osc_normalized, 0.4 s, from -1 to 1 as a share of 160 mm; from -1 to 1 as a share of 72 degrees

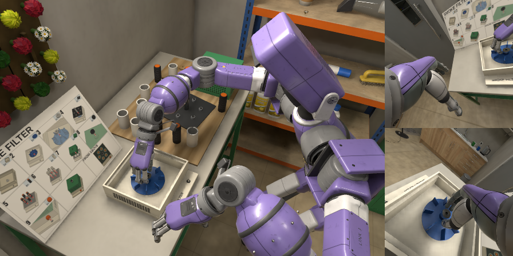R 599 -11 61, 0 -1 -100, 39 92 -1, 32, tips 15 23 125, 23 71 126, 7 70 125, -10 40 66. L 503 253 202, 0 0 -100, -100 0 0, 96, tips 15 12 123, 21 -106 124, 4 -106 125, -13 -107 122. Base. Camera 536 566 882, -11 -69 -72, -99 11 4

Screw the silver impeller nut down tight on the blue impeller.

[-0.004, 0.002, -0.024, 0.008, 0.000, 0.299, 0.33, 0.000, 0.000, 0.000, 0.000, 0.000, 0.000, 0.000, 0.000, 0.000, 0.000, 0.000, 0.000, 0.000, 0.000, 0.000, 0.000, 0.000, 0.000, -1.00, 0.000, 0.000, 0.000, 0.000, 0.000, 0.000, 0.000, 0.000, 0.000, 0.000, 0.000, 0.000, 0.000, 0.000, 0.000]
